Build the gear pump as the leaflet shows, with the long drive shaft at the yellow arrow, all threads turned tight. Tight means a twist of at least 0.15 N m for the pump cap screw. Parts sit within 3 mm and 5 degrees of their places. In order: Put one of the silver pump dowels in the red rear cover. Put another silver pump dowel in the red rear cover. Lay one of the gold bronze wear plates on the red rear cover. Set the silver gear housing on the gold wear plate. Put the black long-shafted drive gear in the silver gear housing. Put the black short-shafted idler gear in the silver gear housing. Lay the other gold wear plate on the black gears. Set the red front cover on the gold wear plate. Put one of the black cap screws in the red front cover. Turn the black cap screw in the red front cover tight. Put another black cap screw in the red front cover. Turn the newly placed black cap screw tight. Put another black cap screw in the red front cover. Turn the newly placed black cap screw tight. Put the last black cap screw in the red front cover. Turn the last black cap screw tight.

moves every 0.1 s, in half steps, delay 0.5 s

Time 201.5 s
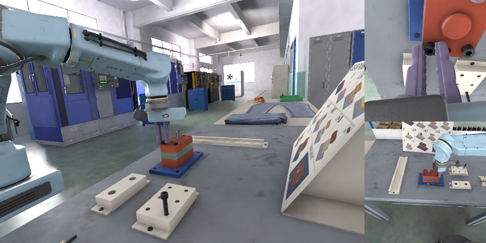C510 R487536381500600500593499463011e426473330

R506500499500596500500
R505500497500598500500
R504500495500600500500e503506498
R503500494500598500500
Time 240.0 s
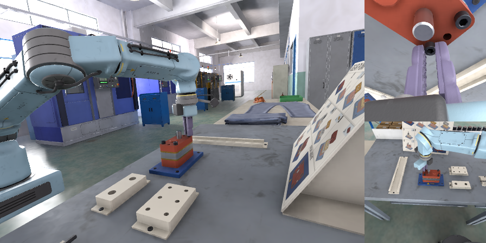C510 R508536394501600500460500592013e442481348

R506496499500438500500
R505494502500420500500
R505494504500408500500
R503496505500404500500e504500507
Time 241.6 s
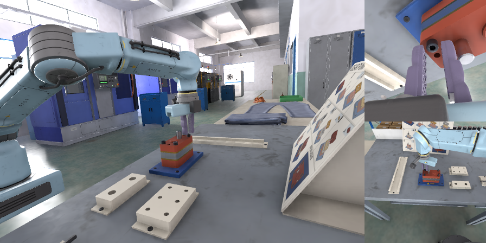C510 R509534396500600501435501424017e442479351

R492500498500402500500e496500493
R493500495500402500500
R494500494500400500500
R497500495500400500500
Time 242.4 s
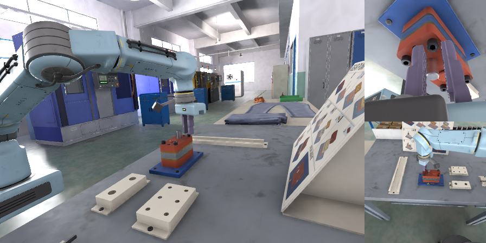C510 R506534396501600500572500430017e440477349

R503504494500406500500
R504504495500406500500
R504506495500416500500
R503508498500430500500
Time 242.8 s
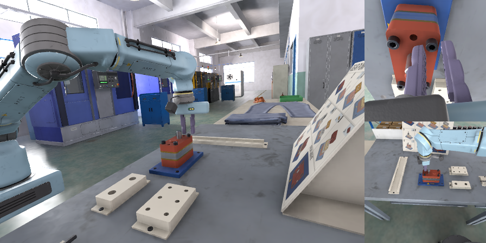C510 R505534395500600500600500507017e440476349

R503506501500458500500
R504502502
R501500502500498500500
hold
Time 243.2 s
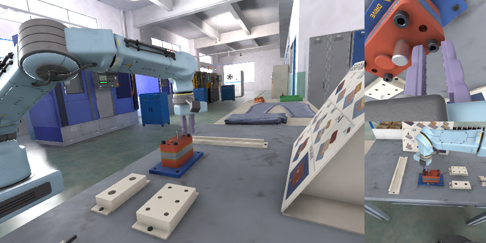C510 R506535394501600499573500569017e440477349

hold
R500500500502500499483
hold
hold
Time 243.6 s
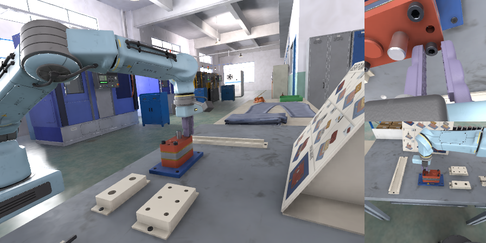C510 R506536394501600499558500581017e440477349

hold
R500500500499510503500
R498500501499536503500
R498500501500562500500e501504497
R499500503500580500500
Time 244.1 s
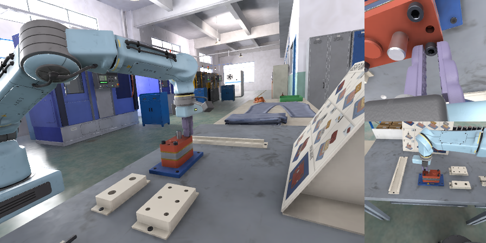C510 R507536394501600500558499581011e440477349

R499500503500590500500
R499500503499596498500
R500500504499598498500e502504499
R500500504500598500500
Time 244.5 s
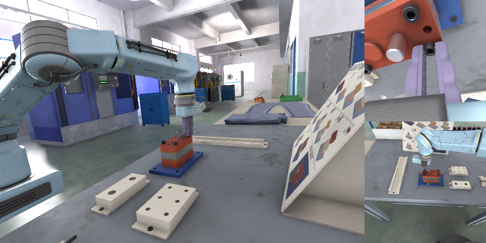C510 R506536394500600500572500569011e440477349

R502500503500596500500
R502500503500598500500
R504500502498598501500
R504500502498596501500
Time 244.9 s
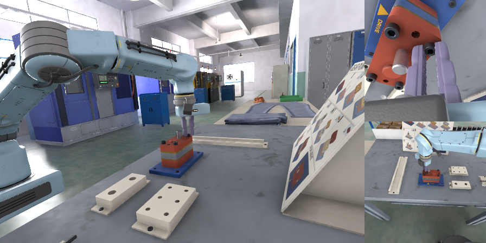C510 R506536395501600500600499508011e440478349

R505500502500598500500e504508500
R505500502500598500500
R504500500500598500500
R505500497500598500500
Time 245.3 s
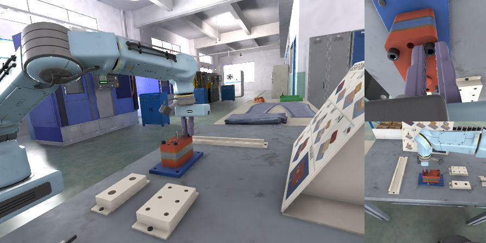C510 R506536396501600500579500438011e441478349

R504500495500600500500
R504500495500600500500e501506497
R502500495500600500500
R501500493500596500500
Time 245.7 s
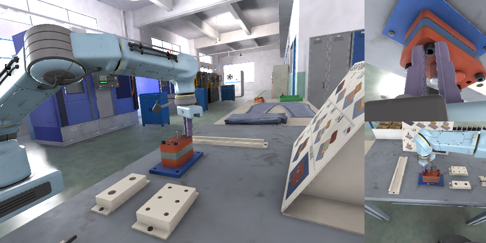C510 R507536396500600500508500400011e442479350

R499500494498596501500
R499500494499594503500
R497500495501582502500e501508493
R497500495500562500500
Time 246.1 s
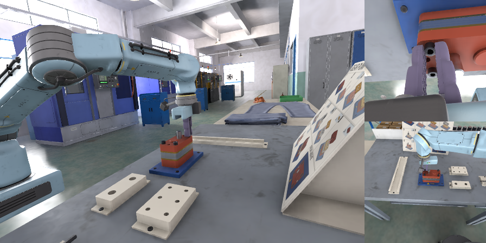C510 R508536396501600500437501422010e442480350

R495500496500534500500
hold
R495500498499502503500
hold
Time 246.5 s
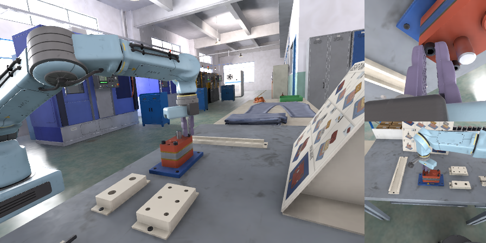C510 R509536395501600500404501472011e442480350

hold
R495500498501510502500
R495500498501520502500
R495500498499524503500
